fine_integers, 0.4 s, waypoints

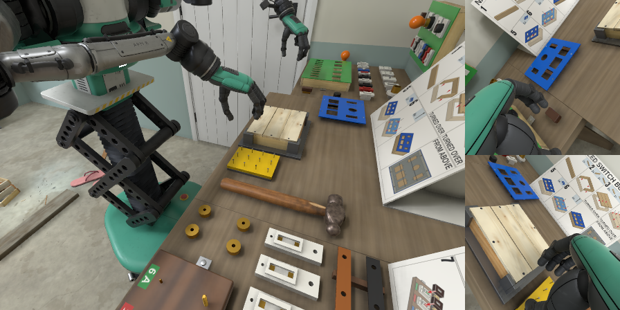R 465 -4 909, 13 6 -99, 87 46 14, 50, tips 15 15 124, 21 79 125, 4 80 125, -12 79 122, -27 81 109. L 501 459 945, 0 0 -100, -92 40 0, 58, tips 15 -10 124, 24 -84 126, 7 -83 125, -10 -40 66, -21 -39 59. Base. Camera 645 -493 1185, -31 72 -62, 92 38 -2
46471,-360,90881,15731,26170,1809,4951,1500,1529,12436,2125,7949,12540,427,8010,12504,-1244,7881,12162,-2727,8142,10936,50139,45880,94468,-17178,26295,-3,5849,1468,-994,12440,2420,-8357,12565,680,-8328,12538,-965,-4023,6597,-2141,-3905,5933,0,0,0

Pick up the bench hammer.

48610,-5227,90495,11493,28551,1622,4092,1513,2158,12422,2122,7309,12542,430,7524,12502,-1244,7659,12162,-2742,7887,10946,50145,45874,94415,-17179,26298,8,5860,1480,-935,12441,2418,-8304,12566,675,-8272,12537,-966,-4025,6611,-2124,-3906,5936,-14,-6,-1
